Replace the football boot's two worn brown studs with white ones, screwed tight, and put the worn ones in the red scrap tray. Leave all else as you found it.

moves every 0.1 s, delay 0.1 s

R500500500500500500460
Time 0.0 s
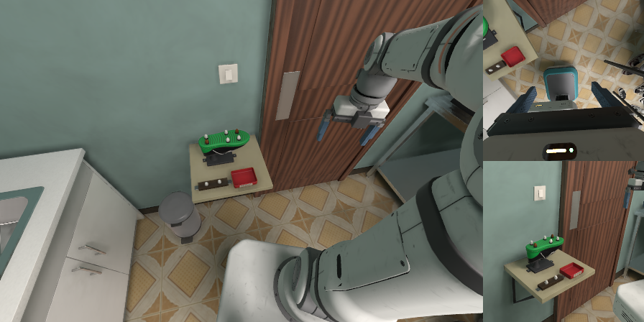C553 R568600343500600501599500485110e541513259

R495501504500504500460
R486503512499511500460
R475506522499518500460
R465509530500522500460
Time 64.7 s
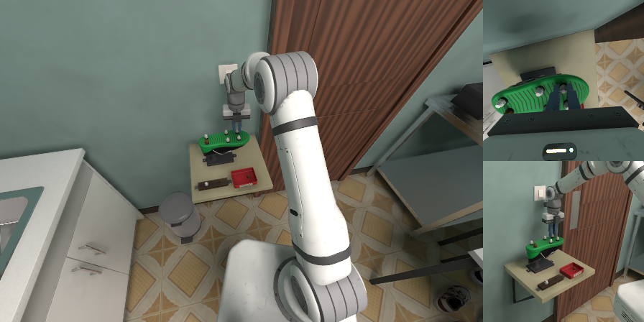C553 R490651406500600500600500498013e517548329

R500501499499557500500
R500501499499556500500
R500501499500556500500
R500501499500557500500
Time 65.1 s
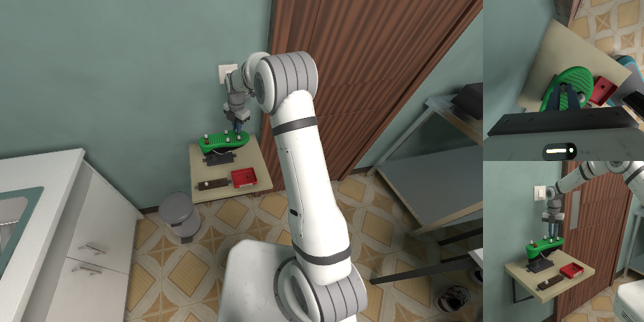C553 R491651406500600500566500425013e517548329

R500501499499557500500
R500501499499557500500
R500501499500551500500
R500501499500542500500
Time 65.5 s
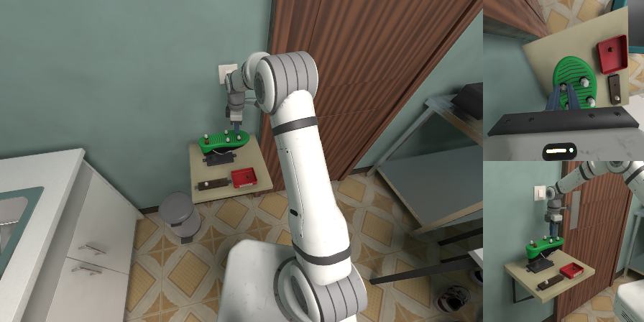C553 R491651406500600500489500401013e517548329

R500501499500529500510
R500501499500514500508
hold
hold
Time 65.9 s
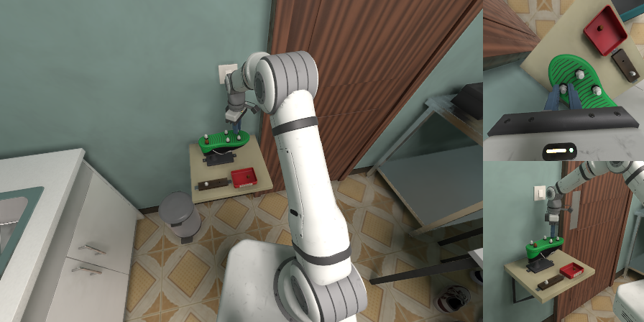C553 R491651406500600500455500411020e517548329

R500499500
hold
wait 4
R500500500500487500500
R500500500500473500500
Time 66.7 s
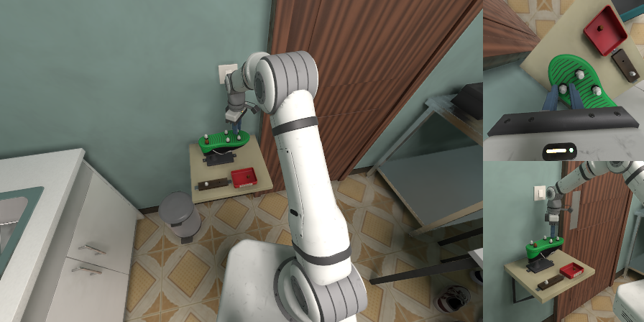C553 R491651406500600500457500410021e517548329

R500500500500460500500
R500499500500450500500
R500499500500445500500
R500499500500443500500
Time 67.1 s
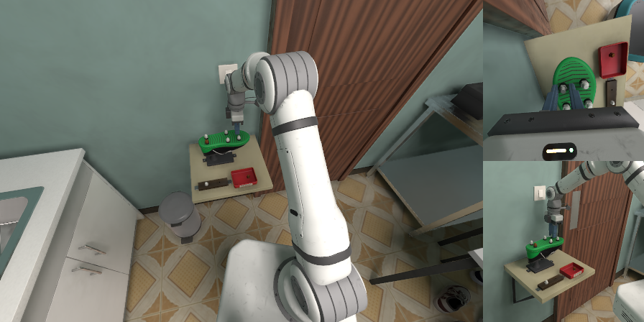C553 R491651406500600500519500402021e517548329

R500500499500443500500
R500500499500443500500
R500500500500443500500
R500499500500444500500
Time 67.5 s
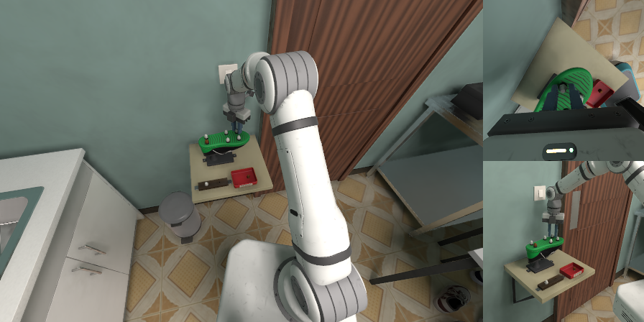C553 R491651406500600500586500449021e517548329

R500500500499444500500
R500500500499443500500
R500500500500443500500
R500499500500444501500
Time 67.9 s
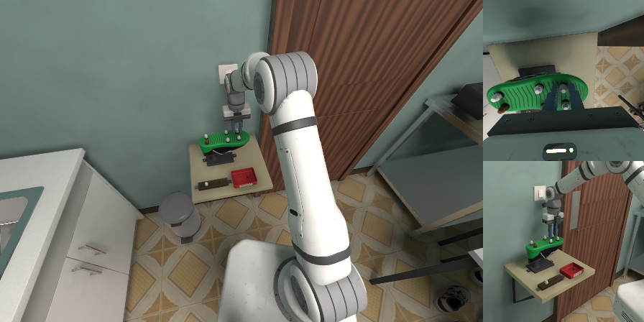C553 R491651406500600500596500529021e517548329

R500499499500444501500
R500500500500443500500
R500500500500443500500
R500500500500443500500
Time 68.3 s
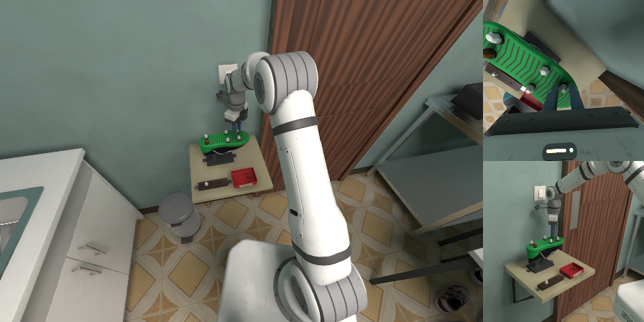C553 R491651406500600500543500590021e517548329

R501500500500443501500
R500500500500445501500
R500499500500455500500
R500500500500466500500
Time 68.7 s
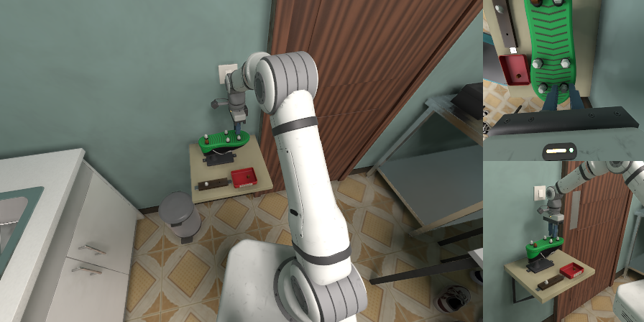C553 R491651406500600500464500593021e517548329

R500500500500481500500
hold
hold
R500499499501500500486
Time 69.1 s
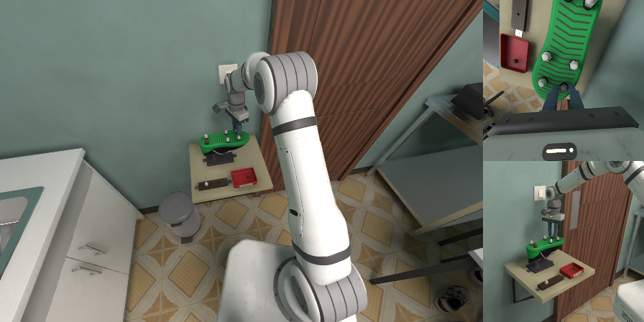C553 R491651406500600500443500582021e517548329

hold
hold
R501500499499501500500
R501500499499503500500
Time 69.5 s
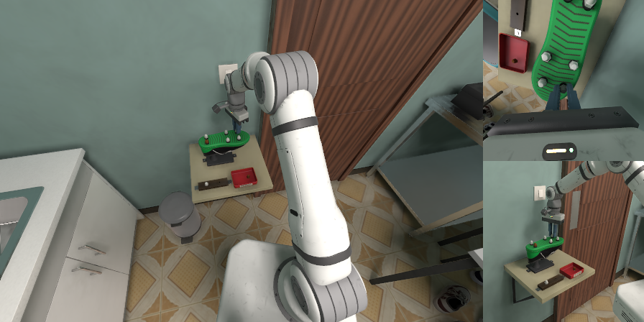C553 R491651406500600501443499582013e517547329

R501500499499512500500
R501500499500525500500
R501500499500540500500
R501500499499551500500
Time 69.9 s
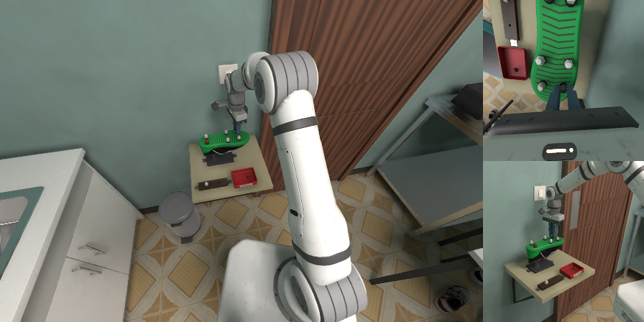C553 R491651406500600501466499594013e517548329

R501500499499556500500
R501500499499557500500
R501500499499557500500
R501500499499557500500
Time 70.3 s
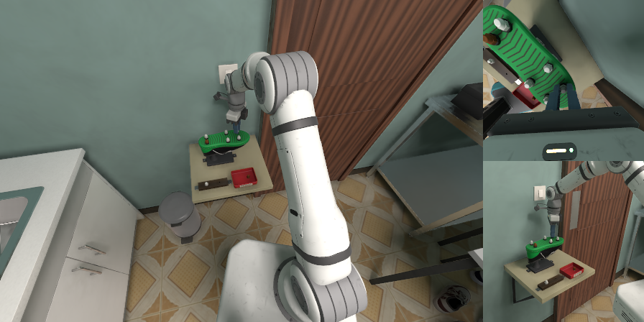C553 R491651406500600500545500589013e517548329

R501500499499557499500
R501500499499557499500
R501500499500557500500
R501500499500557500500
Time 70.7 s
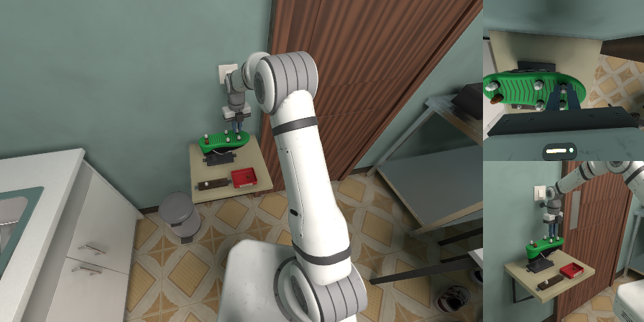C553 R491651406500600500596500527013e517548329

R501500499499557499500
R500500499499557499500
R500500499500557500500
R500500499500557500500
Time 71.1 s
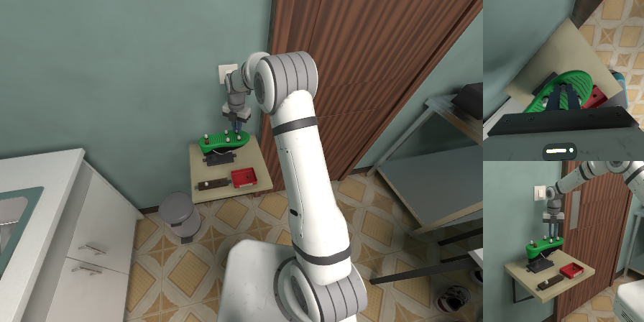C553 R490651406500600500584500446013e517548329

R500500499499557500500
R500500499500557500500
R500500499500556499500
R500500499499554499500
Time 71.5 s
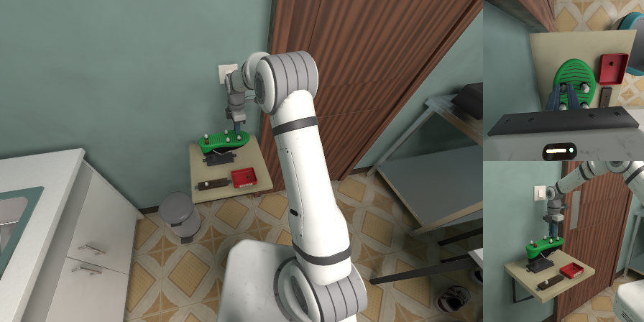C553 R491651406500600500517501401013e517548329

R500500499500546500500
R500500499500534500510
R500500499499519500508
hold
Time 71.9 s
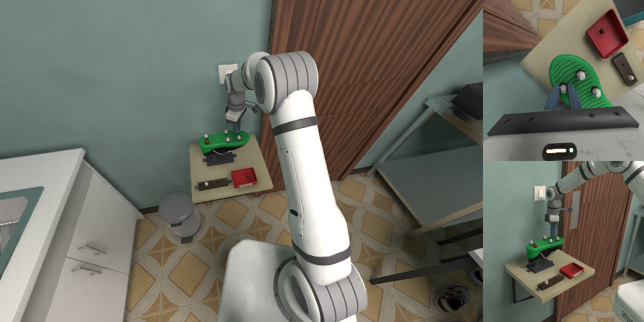C553 R491651406500600500458500409021e517548329

hold
hold
hold
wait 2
R500500500500486500500
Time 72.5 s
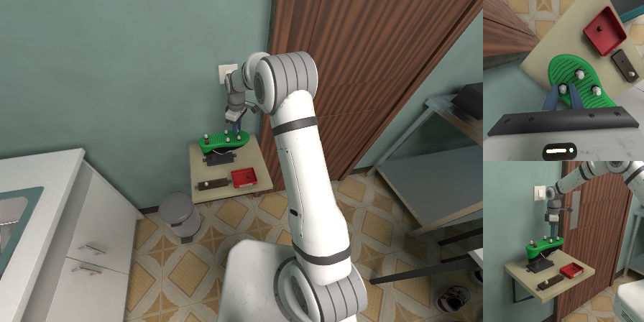C553 R491651406500600500456499410021e517548329

R500500500500470500500
R500500500500457500500
R500499500500448500500
R500499500500444501500
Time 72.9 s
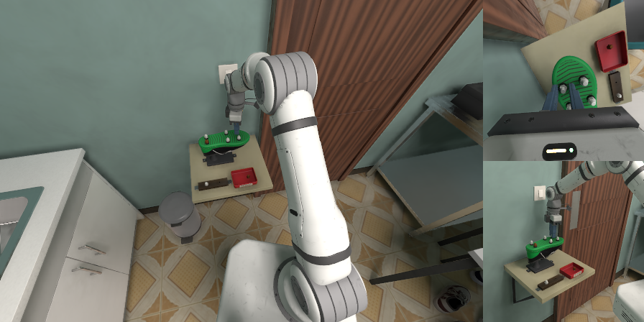C553 R491651406500600500502500400021e517548329

R500500499500444501500
R501500499500444500500
R500499500500443500500
R500499500500443501500
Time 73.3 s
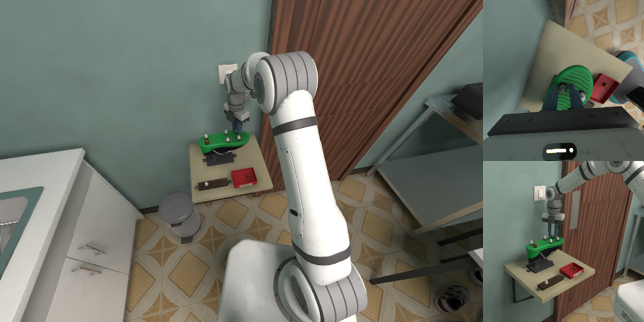C553 R491651406500600500575500434021e517548329

R500500500500443501500
R500500500500443500500
R500500500500444500500
R500500499500444500500
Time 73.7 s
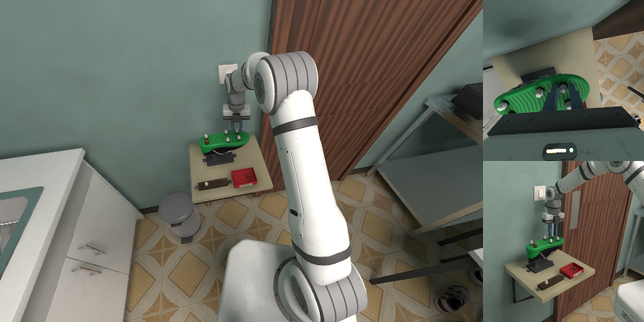C553 R491651406500600500599500512021e517548329

R500500499500443500500
R500499500500443500500
R500499500500443500500
R500500500500444501500
